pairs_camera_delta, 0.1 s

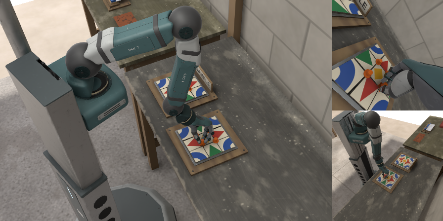R 142 116 1599, 8 83 55, 93 -27 27, 6, tips 15 36 124, 24 56 125, 6 57 125. Base. Camera 1340, -7 -66 -75

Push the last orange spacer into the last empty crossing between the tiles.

position x=+0 y=+2 z=+2 rotation rx=-0.1 ry=+0.1 rz=+0.0 grip=-6 thumb thumb_x=+0 thumb_y=+7 thumb_z=-2 index index_x=-1 index_y=-2 index_z=-1 middle middle_x=+0 middle_y=-5 middle_z=-2 | base forward=+0 left=+0 turn_left=+0.0
